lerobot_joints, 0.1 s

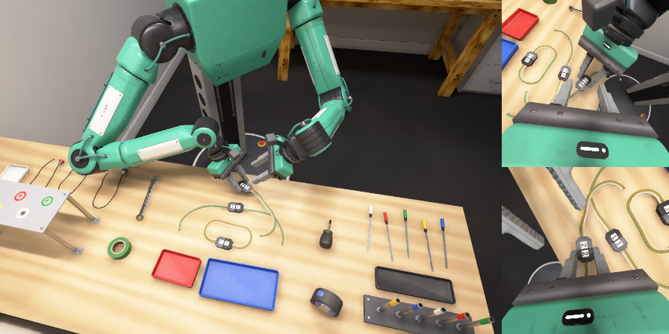R joints 12 53 -39 141 -149 80 38, 418 -208 37, 46 21 -86, 40 -92 0, 31. L joints 43 0 -50 92 -104 93 -52, 452 -171 109, -40 -59 -70, -83 55 1, 50. Torso joints 621. Camera 864 -424 798, -51 29 -81, 54 84 -4
{"right_j1.pos": 11.8, "right_j2.pos": 53.1, "right_j3.pos": -38.8, "right_j4.pos": 140.8, "right_j5.pos": -149.2, "right_j6.pos": 79.9, "right_j7.pos": 37.8, "right_grip.pos": 29, "left_j1.pos": 43.0, "left_j2.pos": 0.1, "left_j3.pos": -49.7, "left_j4.pos": 92.4, "left_j5.pos": -103.9, "left_j6.pos": 93.1, "left_j7.pos": -52.3, "left_grip.pos": 46, "t1.pos": 620.9}

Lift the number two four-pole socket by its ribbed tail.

{"right_j1.pos": 14.2, "right_j2.pos": 57.1, "right_j3.pos": -37.6, "right_j4.pos": 140.8, "right_j5.pos": -140.4, "right_j6.pos": 75.3, "right_j7.pos": 29.3, "right_grip.pos": 20, "left_j1.pos": 43.0, "left_j2.pos": 0.2, "left_j3.pos": -49.7, "left_j4.pos": 92.4, "left_j5.pos": -103.9, "left_j6.pos": 93.1, "left_j7.pos": -52.3, "left_grip.pos": 46, "t1.pos": 620.9}
